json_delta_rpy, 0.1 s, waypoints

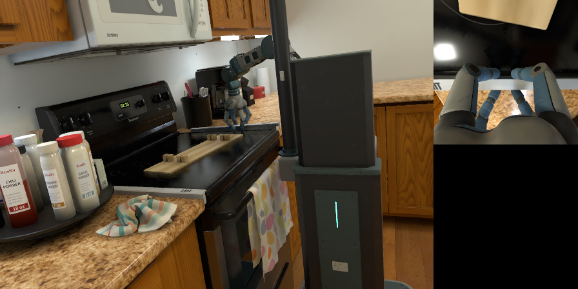R 353 526 946, 7 1 -100, 69 72 5, 40, tips 0 -29 156, 28 0 156, 0 30 156, -29 0 155. Base. Camera -1229 -151 1297, 86 44 -24, 42 -90 -14

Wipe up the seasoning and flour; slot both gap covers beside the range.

{"arm": {"position": {"x": -0.1, "y": -0.5, "z": -1.2}, "rotation": {"roll": -0.4, "pitch": 7.1, "yaw": -0.9}, "grip": 0.30, "thumb": {"thumb_x": 0.0, "thumb_y": -5.9, "thumb_z": 0.3}, "index": {"index_x": 6.0, "index_y": 0.0, "index_z": 0.9}, "middle": {"middle_x": 0.0, "middle_y": 4.5, "middle_z": 0.5}, "ring": {"ring_x": -4.4, "ring_y": 0.0, "ring_z": 0.7}}, "base": {"forward": 0.2, "left": 0.0, "turn_left": 0.0}}
